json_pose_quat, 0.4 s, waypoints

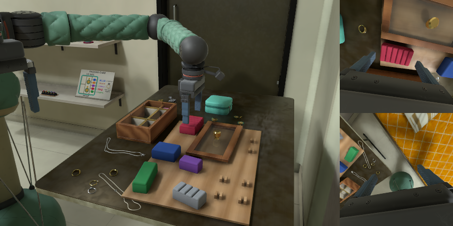R 773 -67 246, 0 0 -100, 0 -100 0, 110. L 717 501 64, 0 0 -100, 38 -92 0, 109. Camera 1320 -184 441, -67 64 -38, 70 72 -1
{"right": {"position": [0.773, -0.067, 0.246], "rotation": [0.000, 1.000, 0.000, 0.001], "gripper": 0.110}, "left": {"position": [0.717, 0.501, 0.064], "rotation": [0.001, -0.981, -0.195, 0.001], "gripper": 0.109}}

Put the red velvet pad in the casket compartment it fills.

{"right": {"position": [0.772, -0.067, 0.246], "rotation": [0.001, 1.000, 0.000, 0.000]}, "left": {"position": [0.717, 0.501, 0.042], "rotation": [0.001, -0.980, -0.199, 0.000]}}
